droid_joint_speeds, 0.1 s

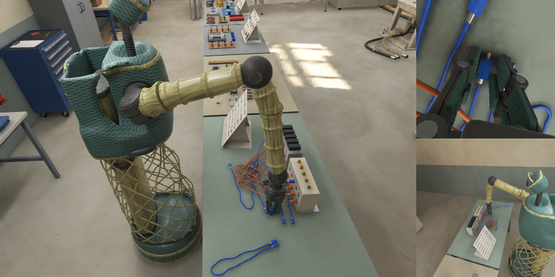R joints 115 13 -14 103 19 -11 48, 651 -465 20, 0 -7 -100, -99 -10 1, 24. Torso joints 834. Base. Camera 307 -1196 1141, 4 76 -65, 99 -10 -5

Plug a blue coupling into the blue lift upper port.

[-0.01, -0.04, 0.03, 0.03, 0.02, 0.04, 0.02, 0.79, -0.001, 0.000, 0.000, 0.00]
